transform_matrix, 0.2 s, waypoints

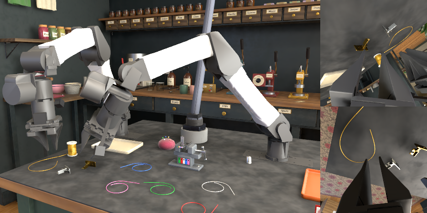R 433 -266 920, 0 6 -100, -61 79 5, 20. L 421 -142 919, -11 -63 -77, 46 -72 53, 30. Camera 975 381 1179, -87 -47 -18, -47 88 0
right matrix: -0.792 -0.610 -0.002 0.433 -0.609 0.791 0.058 -0.266 -0.034 0.047 -0.998 0.920; gripper: 0.020
left matrix: 0.881 0.460 -0.107 0.421 0.296 -0.716 -0.633 -0.142 -0.368 0.526 -0.767 0.919; gripper: 0.030

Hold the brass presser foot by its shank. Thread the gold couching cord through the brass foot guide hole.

right matrix: -0.790 -0.613 -0.015 0.431 -0.612 0.789 0.056 -0.267 -0.022 0.053 -0.998 0.920
left matrix: 0.884 0.453 -0.120 0.418 0.292 -0.732 -0.616 -0.139 -0.366 0.510 -0.778 0.917
